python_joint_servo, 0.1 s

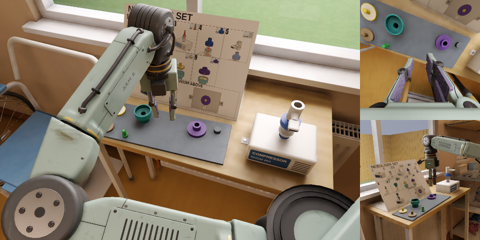R joints -51 101 71 112 -108 -103 151, 652 -52 140, 0 -1 -100, -59 -81 1, 30. Torso joints 617. Camera 251 179 647, 53 -37 -77, -61 -79 -4
arm.servo_j([-0.886, 1.760, 1.239, 1.950, -1.884, -1.795, 2.643])
arm.gripper.move(0.030)
torso.move(0.617)

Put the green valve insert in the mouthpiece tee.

arm.servo_j([-0.918, 1.728, 1.290, 1.856, -1.802, -1.786, 2.722])
